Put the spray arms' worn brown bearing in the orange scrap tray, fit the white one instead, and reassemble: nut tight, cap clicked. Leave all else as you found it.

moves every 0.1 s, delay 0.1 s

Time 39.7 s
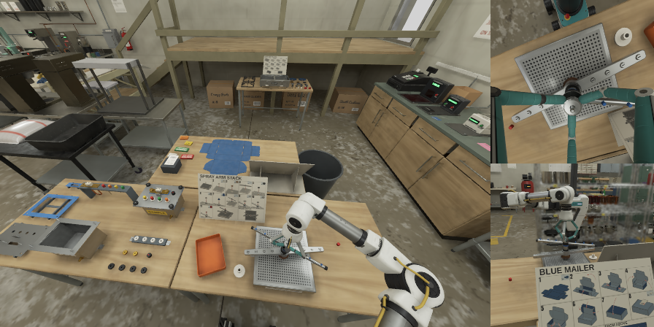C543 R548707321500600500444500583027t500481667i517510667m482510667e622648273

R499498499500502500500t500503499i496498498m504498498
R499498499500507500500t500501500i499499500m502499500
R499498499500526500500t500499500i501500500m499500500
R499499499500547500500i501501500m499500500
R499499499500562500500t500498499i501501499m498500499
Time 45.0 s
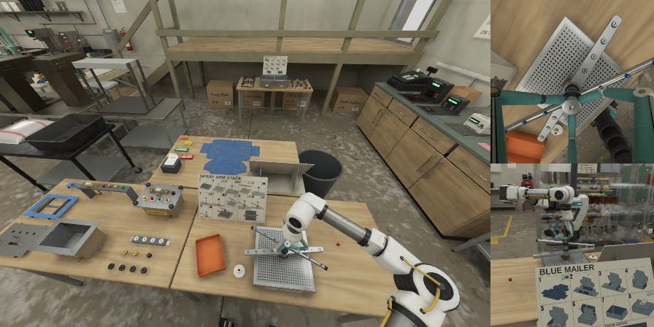C543 R548707321500600500526500403026t500481667i517509667m483510667e621639271

R499498498501427500500
R499498498500427500500
R499498498500427500500
R499498498500428500500e501507501
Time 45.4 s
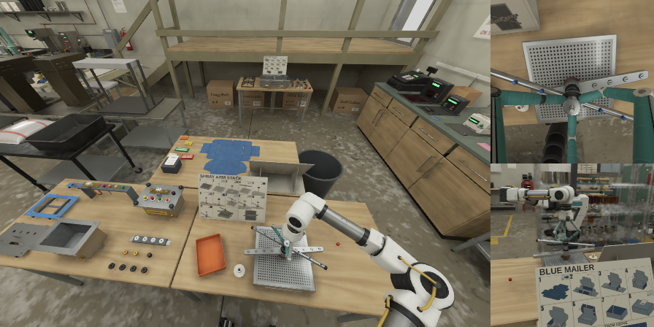C543 R548707321500600500592500461026t500481667i517509667m483510667e621642272

R499498498501428500500
R499498498501427500500
R499498498500427500500e502508500
R499498498500427500500
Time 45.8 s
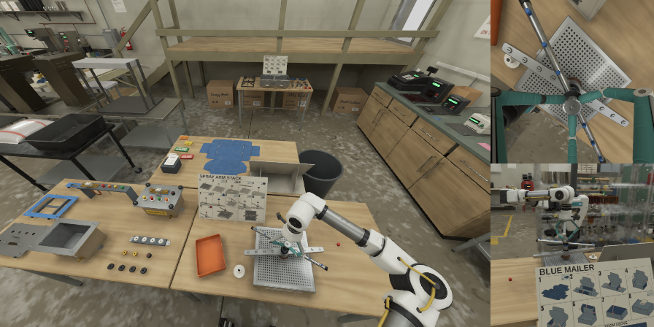C543 R548706320500600500595500530026t500481667i517509668m483510667e621643272

R499498498500427500500
R500498499500427500500e502505499
R500498499500427500500
R500498499500427500500
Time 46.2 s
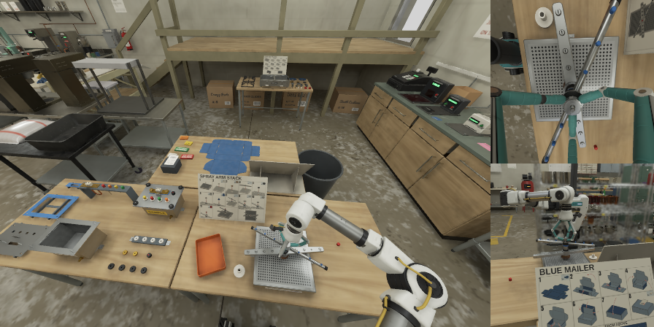C543 R548707321500600500535500594026t500481667i517509668m483510667e622645273

R499499499500427500500t500507496i491495495m508495495
R499498499500427500500e502508500
R499498499500431500500
R499498499500450500500
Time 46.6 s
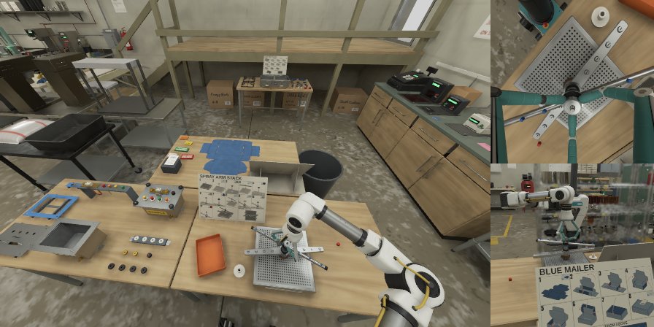C543 R548706321500600500466500594026t500481667i517510667m483510667e622648273

R499498499500471500500
Rt500505497i493496496m507496496
Rt500504498i494497497m506497497
hold
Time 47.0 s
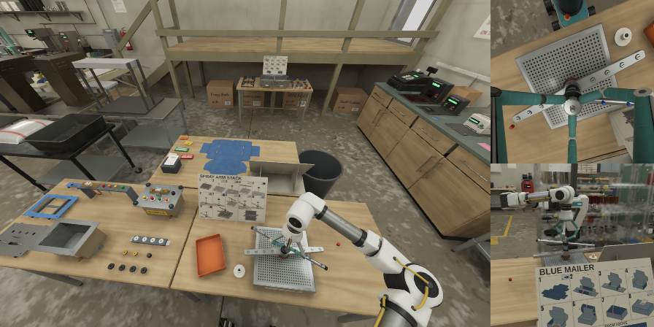C543 R548706321500600500444500583026t500481667i517510667m482510667e622648274

hold
R499498499500502500500t500503499i495497498m505497498
R499498499500508500500t500501499i498499499m502499499
R499499499500527500500t500499500i501500500m499500500e502497497
R499499499500547500500t500499500i501501500m499501500
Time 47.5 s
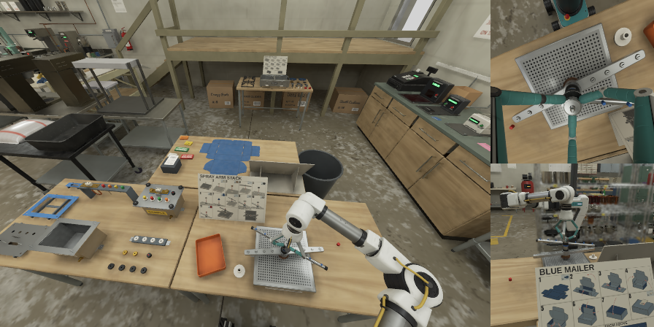C543 R548706321500600500448500585028t500480667i518510668m482511668e621648274

R499499499500563500500t500498500i501501500m498500500
R499499499500570500500t500498500i501502500m498501500e502494496
R499499499500573500500t500497500i502502500m497501500
R499498499500574500500m498501500
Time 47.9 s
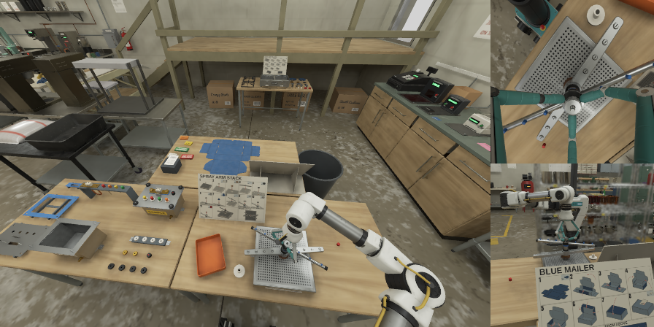C543 R548706321500600500512500599033t500478667i519512668m480512668e622646273

R499499499500575500500t500498500
R499499499500575500500e501495497
R499499499500575500500
R499498499500575499500
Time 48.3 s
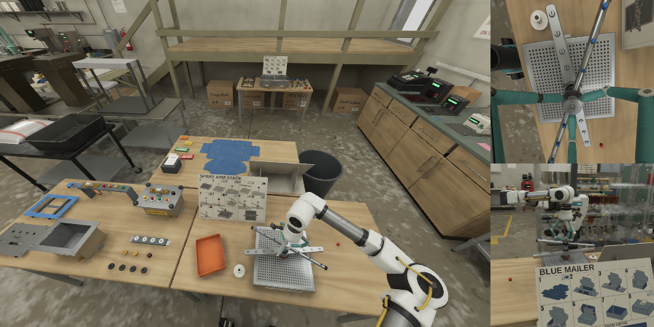C543 R548706321500600499587501550037t500475667i521513668m478512668e622644272

R499498499500575499500e501494497
R499499499500575500500
R498499499501574500500
R499499499500574500500e501492496
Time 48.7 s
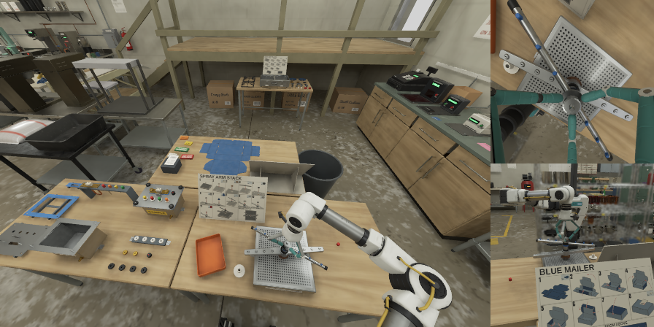C543 R548706321500600500598500479037t500475667i521513668m478512668e622642272

R499499499500574500500
R498499499500575500500
R499499499500575499500
R499499499500575499500e500493498
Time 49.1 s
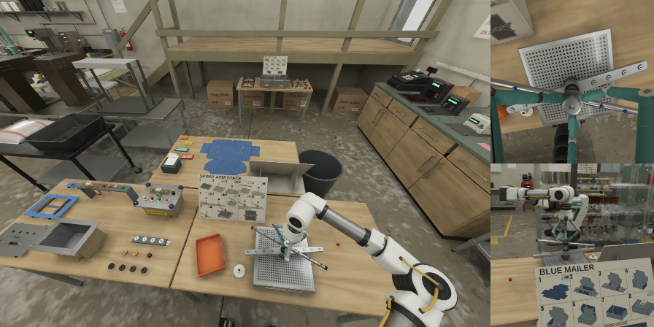C543 R548706321499600500551500414037t500475667i521513668m478512668e621640271

R499499499500575500500
R498498499500575500500
R498498499500574500500e501492496
R499499499500571500500
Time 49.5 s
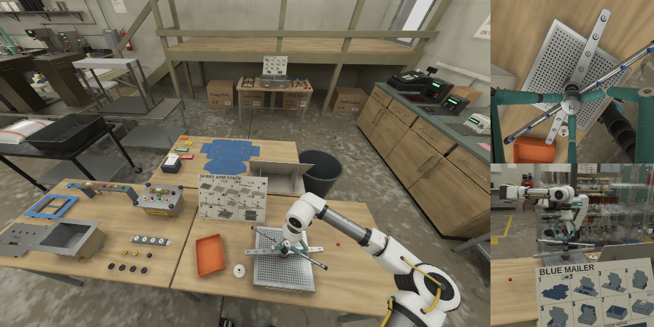C543 R548706321500600500471500404037t500475667i521513668m478512668e621637271

R499499500500551500500
R499499499500530500500
hold
hold
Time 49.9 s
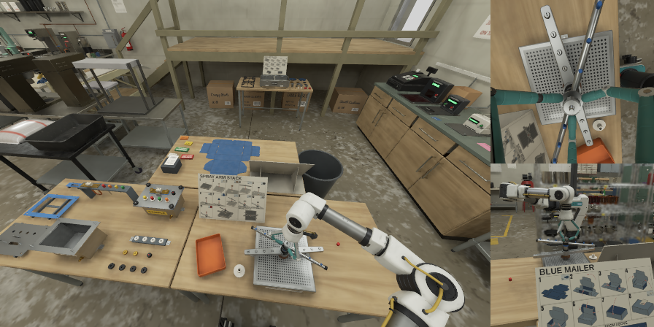C543 R548707321500600500426500433037t500475667i521513668m478512668e621636270

hold
hold
R499499499500498500500t500503500i497498499m503498499
R499499499500497500500t500505500i495497499m505497499
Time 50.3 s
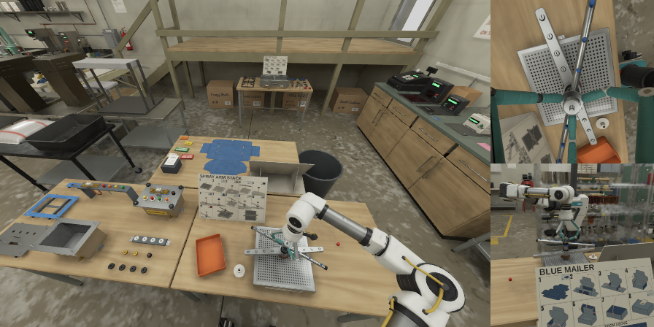C543 R548706321500600500425500434035t500476667i520512668m479512668e621636270

R499499499500493500500t500505500
R499499499500487499500t500501500i496497500m500501500
R499499499500469499500t500502499i499499499m502499499
R498499499500450500500t500505497i496497497m506497497e503506500
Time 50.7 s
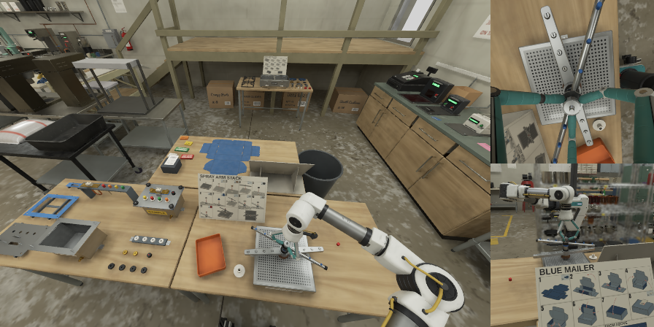C543 R548706321500600500435500424029t500479668i517510668m481511668e621636271

R498499499500436500500t500506497i495497497m508495497
R499499499500430500500
R499498499500428500500t500506497i494496497m507497497
R499498499500427500500t500507497i493495497e503509500
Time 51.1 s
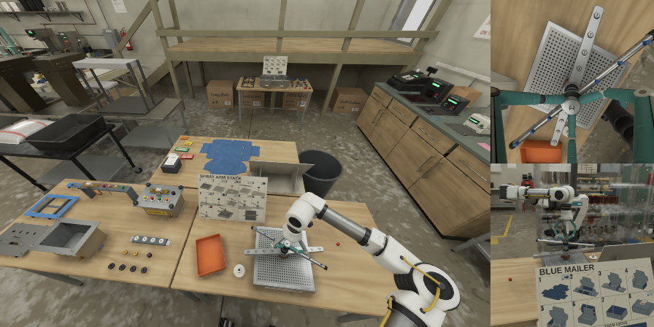C543 R548707321500600500502500400027t500480667i516510667m482510667e621639271

R498498499500426500500i493495496m508496496
R498498498501426500500
R498498498501426500500e503508499
R499498498500426500500
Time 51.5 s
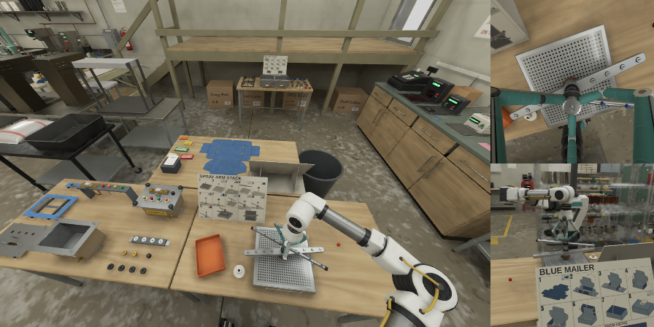C543 R548706320500600500575500433026t500480667i516509667m483509667e621641271

R499499498500426500500
R499499498500427500500e502508500
R499499498500427500500
R499498498500427500500
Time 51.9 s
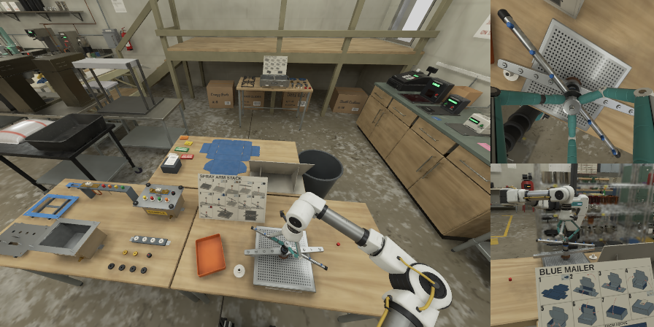C543 R548706321500600500598500518026t500480667i517509667m483510667e621643272

R499498498500426500500e502508500
R499499498500426500500
R499499498501426500500e502506499
R499499498500426500500
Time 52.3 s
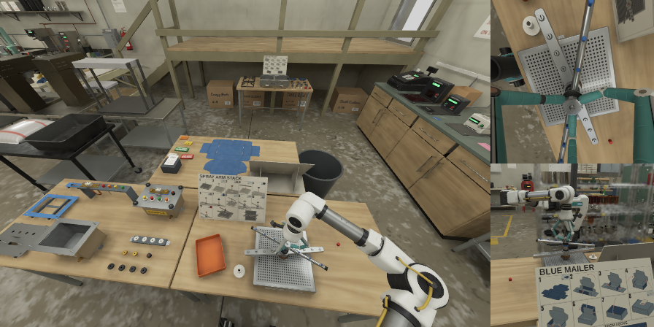C543 R548706321500600500562500578026t500481667i517509667m483510667e621645273

R499498499500427500500
R499498499500427500500e502505499
R499498499500427500500
R499498499500430500500
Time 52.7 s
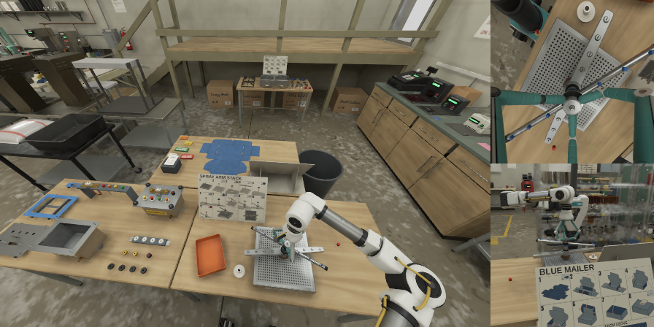C543 R548706321500600500486500599026t500481667i517510667m483510667e621647273

R499499499500449500500
R499499499500471500500
hold
hold
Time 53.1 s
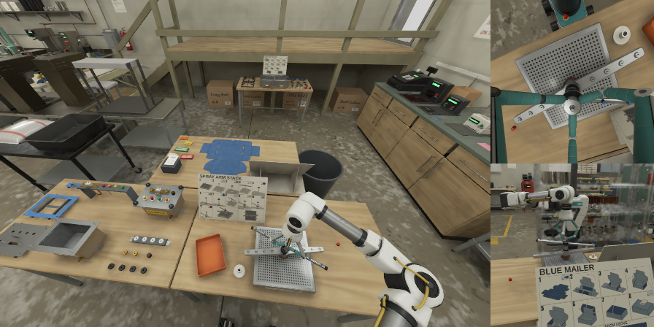C543 R548706321500600500444500583026t500481667i517510667m483510667e621648274

hold
hold
R499494499i492496496m506494496
R499489499
R499485499
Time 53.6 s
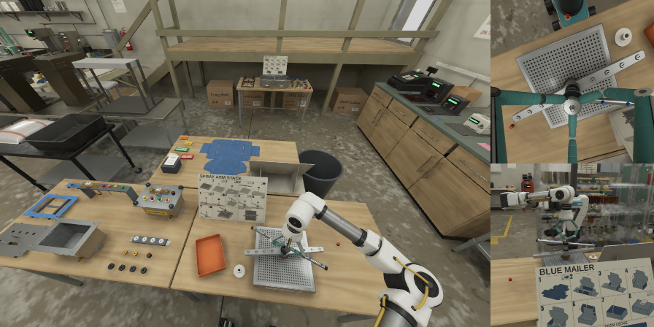C543 R548706321500600500444501583026t500481667i516510667m483510667e621648274

R499484499
R499484499
R500482499
R508477502500503500500
